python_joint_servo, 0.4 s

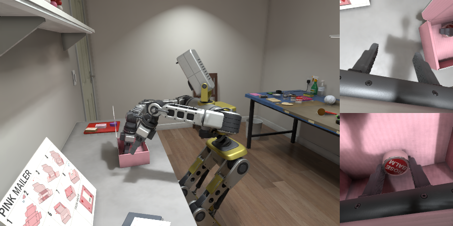R joints 91 6 -85 71 -105 91 -108, 543 6 827, 25 -4 -97, 15 99 0, 46. L joints 124 54 -108 94 107 -68 7, 535 235 960, 42 -26 -87, -53 -85 0, 66. Torso joints 240. Base. Camera 728 1129 1390, -36 -89 -29, -93 38 -2
right.servo_j([1.590, 0.110, -1.476, 1.235, -1.835, 1.592, -1.883])
right.gripper.move(0.046)
left.servo_j([2.158, 0.939, -1.890, 1.638, 1.861, -1.194, 0.119])
left.gripper.move(0.066)
torso.move(0.240)
base.move(0.000, 0.000, 0.000)

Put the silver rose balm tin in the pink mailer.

right.servo_j([1.591, 0.111, -1.476, 1.234, -1.834, 1.593, -1.885])
right.gripper.move(0.061)
